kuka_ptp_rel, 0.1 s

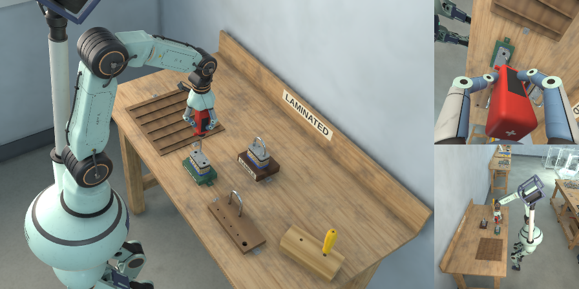R joints -18 1 114 -3 56 15, 367 112 225, 2 0 -100, 100 7 2, 38, tips 0 -23 144, 25 14 145, -26 14 145. Torso joints 268. Base. Camera -16 -995 1317, 26 65 -71, 94 -33 5

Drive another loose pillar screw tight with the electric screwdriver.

PTP_REL {A1 -0.02, A2 -0.07, A3 0.07, A4 -0.01, A5 -0.02, A6 0.02}
GRIP(23.3)
